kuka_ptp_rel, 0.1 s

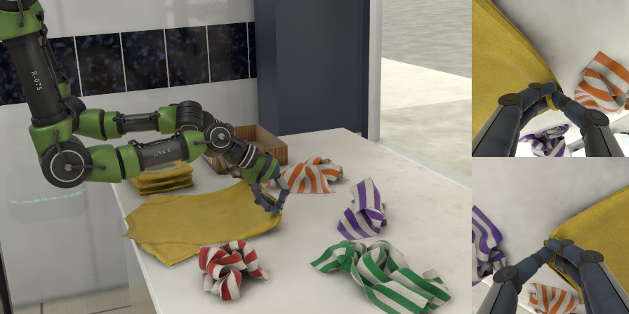R joints -5 2 92 -25 -40 -131, 620 -190 73, 37 13 -92, -84 47 -28, 0, tips 0 -5 146, 12 4 148, -12 5 147. L joints -21 6 88 -43 -50 -103, 619 72 73, 41 -16 -90, 79 56 26, 0, tips 0 6 146, 12 -1 146, -12 -6 147. Torso joints 721. Base. Camera 134 -1486 644, 27 91 -30, 95 -30 -5

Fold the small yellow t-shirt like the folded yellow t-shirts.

R: PTP_REL {A1 0.61, A2 0.19, A3 -0.61, A4 1.47, A5 0.22, A6 0.31}
L: PTP_REL {A1 1.34, A2 -0.28, A3 -0.33, A4 3.30, A5 1.86, A6 -0.34}
